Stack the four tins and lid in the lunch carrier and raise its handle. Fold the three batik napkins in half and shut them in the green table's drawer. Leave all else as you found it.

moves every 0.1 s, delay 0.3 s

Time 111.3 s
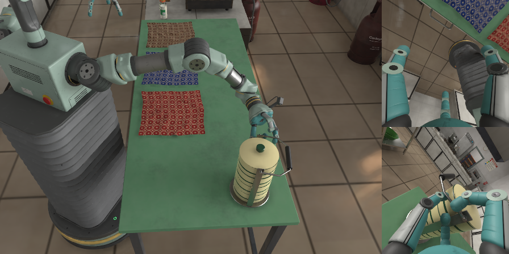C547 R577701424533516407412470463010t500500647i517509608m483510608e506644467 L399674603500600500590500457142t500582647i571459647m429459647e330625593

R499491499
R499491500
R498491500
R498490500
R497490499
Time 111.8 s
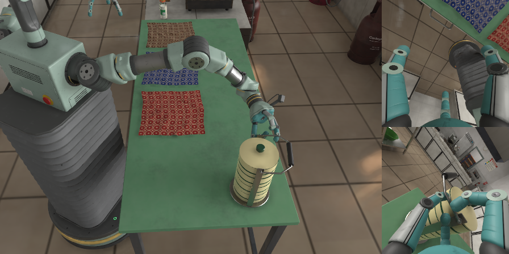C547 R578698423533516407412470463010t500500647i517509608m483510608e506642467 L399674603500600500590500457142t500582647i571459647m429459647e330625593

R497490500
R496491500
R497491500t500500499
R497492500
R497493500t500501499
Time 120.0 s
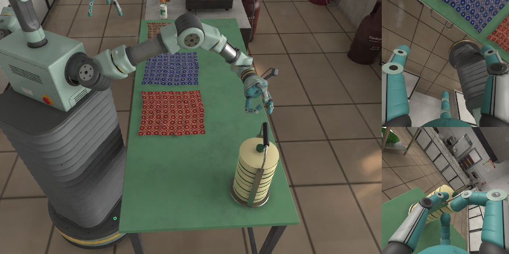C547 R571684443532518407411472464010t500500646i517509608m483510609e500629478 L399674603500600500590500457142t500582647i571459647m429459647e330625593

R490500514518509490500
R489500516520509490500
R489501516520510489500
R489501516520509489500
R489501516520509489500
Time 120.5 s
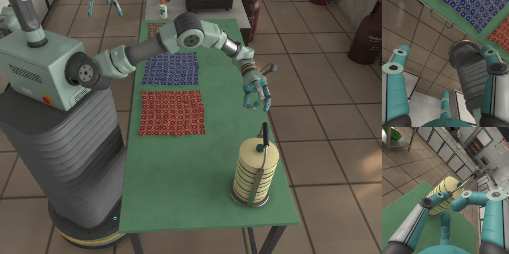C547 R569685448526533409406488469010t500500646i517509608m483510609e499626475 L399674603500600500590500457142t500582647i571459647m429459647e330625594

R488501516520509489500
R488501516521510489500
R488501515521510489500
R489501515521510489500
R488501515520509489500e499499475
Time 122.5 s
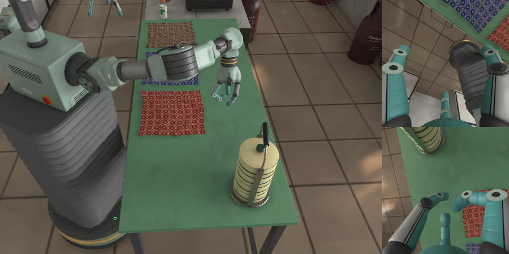C547 R536701469503596472421520558010t500500646i517509608m483510609e494630430 L399674603500600500590500457142t500582647i571459647m429459647e330625593

R466513509517518500500
R465512513516518500500
R463510522513514500500
R461507532509510500500e506522498
R461504543e517527512
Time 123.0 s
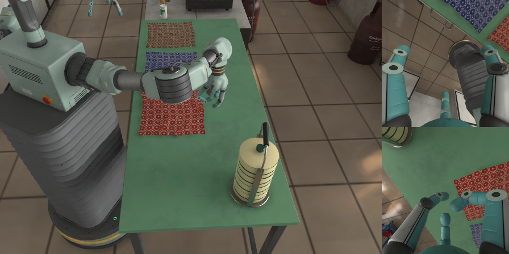C547 R524706473500600492436506577010t500500646i517509608m483510609e489638416 L399674603500600500590500457142t500582647i571459647m429459647e330625593

R462501550e526532526
R463500553e531540535
R463499552500500500500e535559547
R465499549e534578554
R467499545
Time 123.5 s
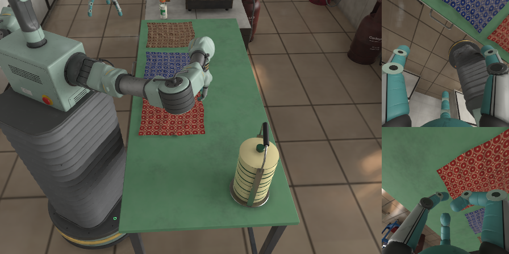C547 R509709489500600500443500582010t500500646i517509608m483510609e495648420 L399674603500600500590500457142t500582647i571459647m429459647e330625593

R468499545
R465499548e517547570
R463498552e513524573
R462497554e510507570
R463497554e506498569
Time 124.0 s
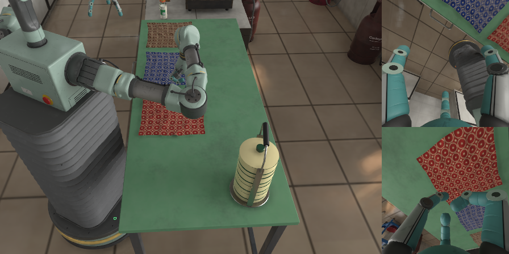C547 R496709509500600500443499583010t500500646i517509608m483510609e506675444 L399674603500600500590500457142t500582647i571459647m429459647e330625593

R463497553e503493565
R464498553e499491565
R464498553e496487562
R463498553e492486563
R463498553e489483561
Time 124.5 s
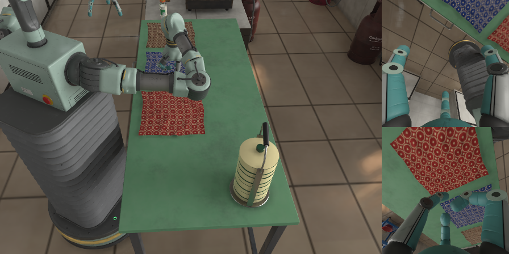C547 R480709533500600500443500582010t500500646i517509608m483510609e508675471 L399674603500600500590500457142t500582647i571459647m429459647e330625593

R463498553e485488561
R463498553
R463497553
R463498553
R463499553
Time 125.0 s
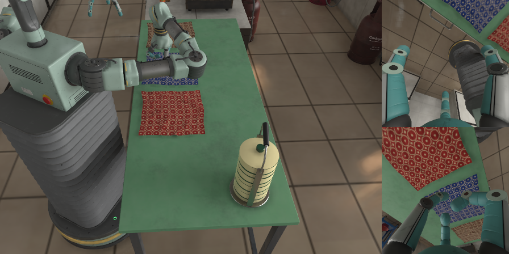C547 R467709552500600500443500582010t500500646i517509608m483510609e503670496 L399674603500600500590500457142t500582647i571459647m429459647e330625593

R463499553
R465499551e467490551
R467498547
R472498539
R478498530
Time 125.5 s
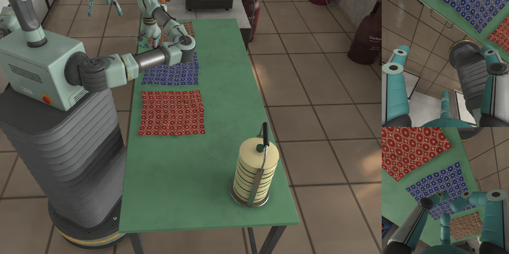C547 R453709574500600500443500582010t500500646i517509608m483510609e492668518 L399674604500600500590500457142t500582647i571459647m429459647e330624593

R486498519
R493498510
R497498503
hold
hold
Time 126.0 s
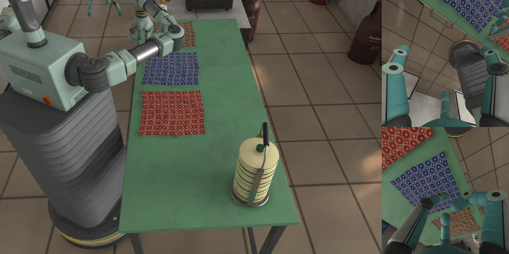C547 R444708586500600500443500582010t500500646i517509608m483510609e483665529 L399674604500600500590500457142t500582647i571459647m429459647e330625593

hold
hold
R500500499
R501500498
hold
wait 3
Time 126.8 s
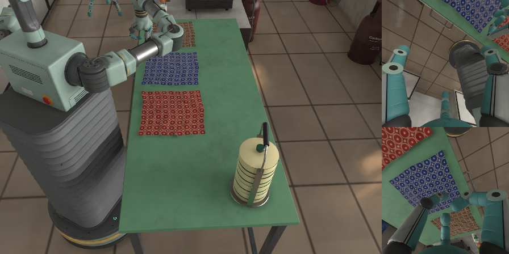C547 R444709586500600500443500582010t500500646i517509608m483510609e483666529 L399674604500600500590500457142t500582647i571459647m429459647e330625593

Rt500496502i501501504m500500504
Rt500476507i508505521m492504521
Rt500452508i529517537m471516536
Rt500435501i543525533m457525533
Rt500443494i545526517m455526517
Rt500463492
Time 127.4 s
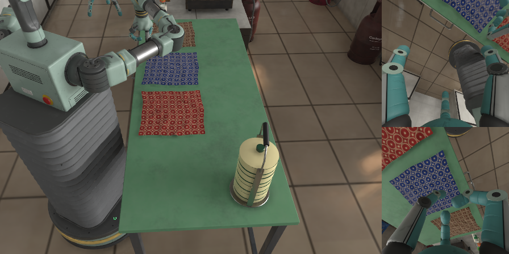C547 R445709586500600500443500582038t500477654i525514630m475514630e483666529 L399674604500600500590500457142t500582647i571459647m429459647e330625593

Ri514508498m486508498
hold
hold
B499501498
B497503492
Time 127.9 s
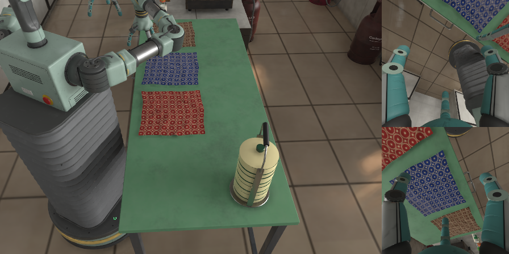C547 R445709586500600500443500582142t500418647i571540646m429541647e483666529 L399674604500600500590500457142t500582647i571459647m429459647e330625593

B494507482
B491512471
B489516461
B486519452
B483523444
B481526436
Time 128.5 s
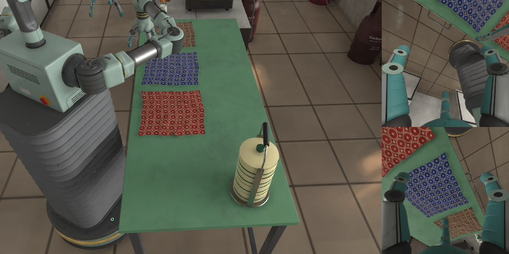C547 R447709579500600500449500586142t500418647i571541646m429541647e481666519 L403674600500600500587500450142t500582647i571459647m429459647e333625594

B479529429
B478532423
B476534419
B476536415
B475536412
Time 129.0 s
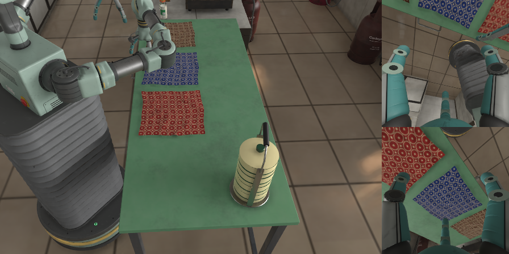C547 R451709556500600500470500595142t500418647i571541646m429541647e471666490 L413674586500600500574500432142t500582647i571459647m429459647e343625596

B475537410
B474537411
B475537412
B475536414
B477534418
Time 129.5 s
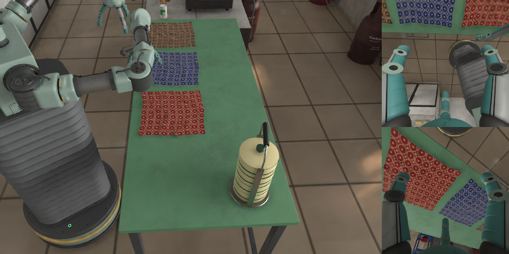C547 R448709525500600500500500600142t500418647i571541646m429541647e447666456 L420674565499600500550500413142t500582647i571459647m429459647e357625596

B477532423
B479530428
B481527435
B484523443
B486519451
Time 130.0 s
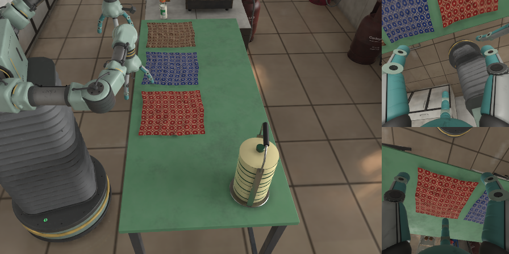C547 R438709501500600500525500597142t500418647i571541646m429541647e418666433 L421674547499600500527500404142t500582647i571459647m429459647e369625591

B488516460
B490512470
B494508480
B497504490
hold
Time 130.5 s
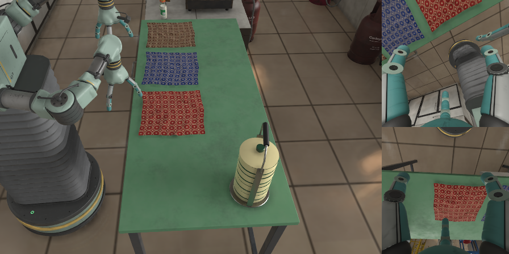C547 R428709485500600500542500591142t500418647i571541646m429541647e398666423 L420674533499600500508500400142t500582647i571459647m429459647e376625587

hold
hold
hold
hold
hold
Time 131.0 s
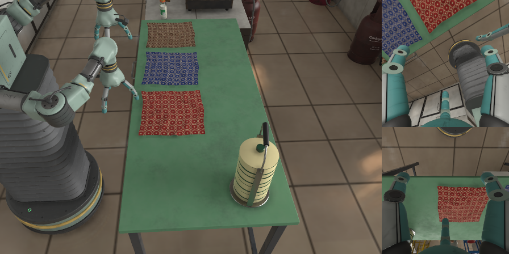C547 R427709483500600500544500590142t500418647i571541646m429541647e396666422 L420674532499600500507500400142t500582647i571459647m429459647e376625587

hold
hold
hold
Le505509499
Le510519500
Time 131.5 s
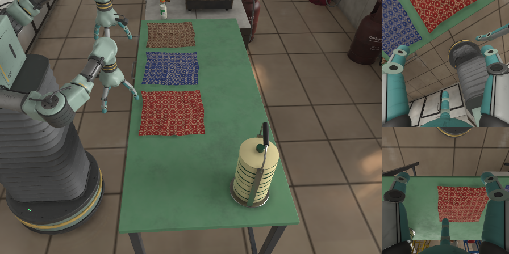C547 R427709483500600500544500590142t500418647i571541646m429541647e396666422 L419674532500600500507500400142t500582647i571459647m429459647e376625587

Le513527500
Le514530499
Le514530497
Le513530496
Le512527494
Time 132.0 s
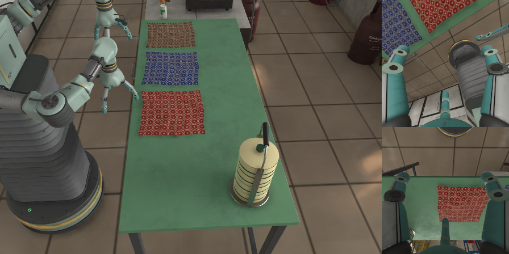C547 R427709483500600500544500590142t500418647i571541646m429541647e396666422 L419674532500600500507500400142t500582647i571459647m429459647e379631587

Le511525493
L498499501t500496500i496502500m504502500e509522494
L496502505500498499500t500488500i489506500m511506500e505518501
L494506510500496497500t500488500i490506500m510506500e500512510
L489513519500493496500t500490500i491506500m509506500e494513524
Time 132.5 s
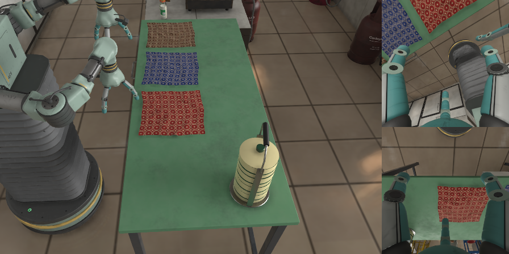C547 R427709483500600500544500590142t500418647i571541646m429541647e396666422 L419674532499600500507500400142t500581647i570460647m430460647e384642586

L486519527500491494500t500494500i491506500m509506500e489514534
L482525534499488493500t500495500i490505500m510505500
L480529539499486491500t500495500i490505500m510505500
L478531542499485491500t500494500i490505500m510505500
L478533543499484491500t500493500i490506500m510506500
